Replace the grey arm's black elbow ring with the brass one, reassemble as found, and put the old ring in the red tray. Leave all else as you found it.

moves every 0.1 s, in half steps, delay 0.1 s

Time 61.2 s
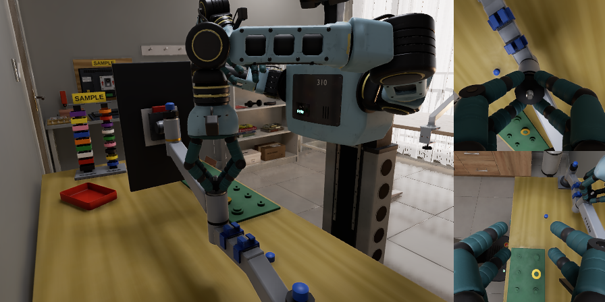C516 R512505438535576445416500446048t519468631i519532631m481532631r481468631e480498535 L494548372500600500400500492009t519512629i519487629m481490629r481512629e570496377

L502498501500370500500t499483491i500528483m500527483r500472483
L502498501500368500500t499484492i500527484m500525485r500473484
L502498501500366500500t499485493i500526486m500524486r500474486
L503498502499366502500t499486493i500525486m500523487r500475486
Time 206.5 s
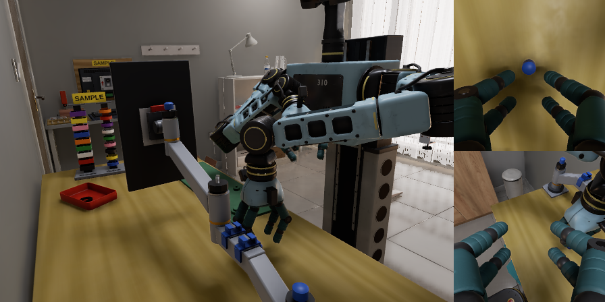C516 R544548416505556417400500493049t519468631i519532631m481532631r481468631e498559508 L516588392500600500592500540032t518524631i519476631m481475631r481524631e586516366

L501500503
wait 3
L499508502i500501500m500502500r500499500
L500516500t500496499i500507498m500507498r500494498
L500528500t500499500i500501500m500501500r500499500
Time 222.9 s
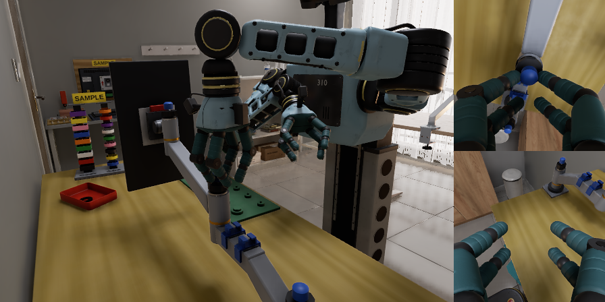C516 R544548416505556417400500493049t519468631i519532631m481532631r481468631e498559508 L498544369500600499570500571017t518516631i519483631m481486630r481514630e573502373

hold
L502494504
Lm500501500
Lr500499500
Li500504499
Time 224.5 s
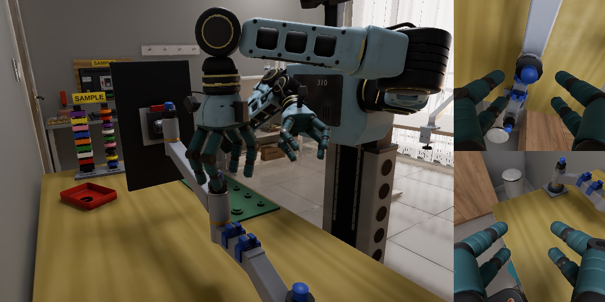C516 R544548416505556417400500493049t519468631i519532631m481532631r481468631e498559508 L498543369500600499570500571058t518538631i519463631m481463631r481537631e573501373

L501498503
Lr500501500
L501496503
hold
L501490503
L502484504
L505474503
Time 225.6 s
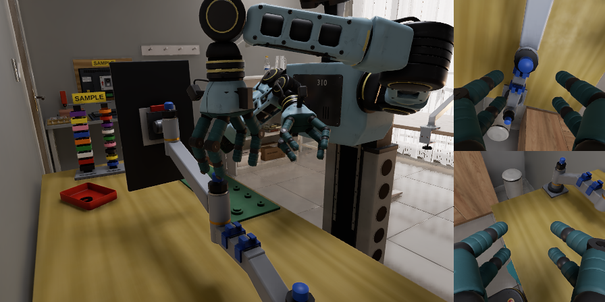C516 R544548416505556417400500493049t519468631i519532631m481532631r481468631e498559508 L501537369500600499570500571059t518538631i519463631m481462631r481538631e575500373

L609442493
L617442494
L615446494
L596456497
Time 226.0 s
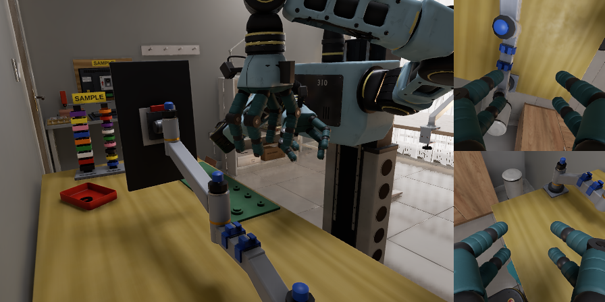C516 R545548416506556417400500493049t519468631i519532631m481532631r481468631e498560508 L517528367499600499570501571059t518538631i519463631m481462631r481538631e588497369

L572468498
L545480500
hold
hold
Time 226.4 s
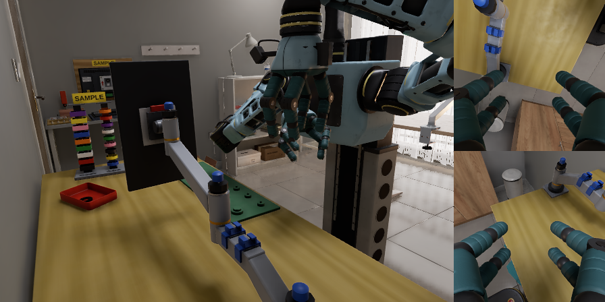C516 R545548416505556417400500493049t519468631i519532631m481532631r481468631e498560508 L528524367499600499570501571059t518538631i519463631m481462631r481538631e598498367

hold
hold
hold
hold
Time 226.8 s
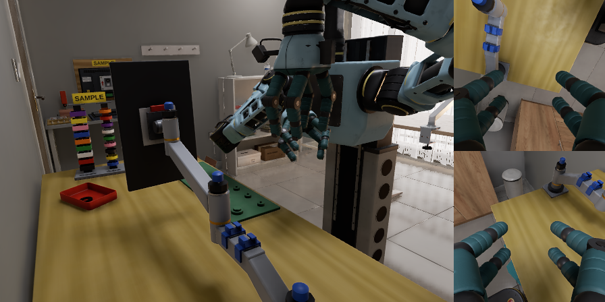C516 R544548416505556417400500493049t519468631i519532631m481532631r481468631e498560508 L528523367500600500570500571059t518538631i519463631m481462631r481538631e599498367

L501498503
hold
hold
hold
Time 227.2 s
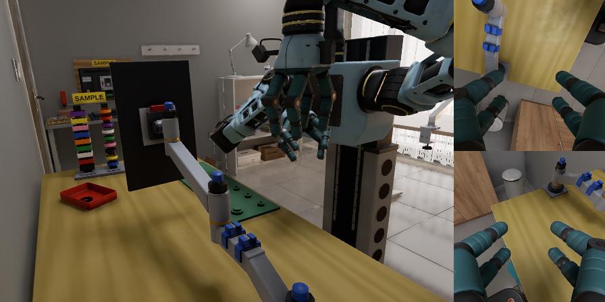C516 R544548416505556417400500493049t519468631i519532631m481532631r481468631e498560508 L528523367500600500570500571059t518538631i519463631m481462631r481538631e599498367

hold
hold
hold
hold
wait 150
done
